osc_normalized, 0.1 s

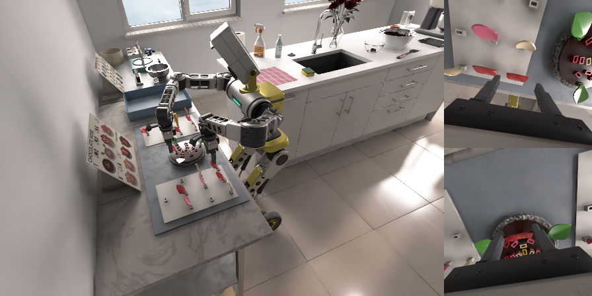R 490 -51 95, 4 -1 -100, -1 -100 0, 58. L 324 146 121, 0 0 -100, -2 -100 0, 72. Base. Camera 569 965 895, -27 -71 -65, -92 39 -5

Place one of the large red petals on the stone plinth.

[-0.003, 0.000, -0.008, 0.000, 0.000, 0.000, 0.02, 0.000, 0.000, 0.000, 0.000, 0.000, 0.000, -0.31, 0.000, 0.000, 0.000]
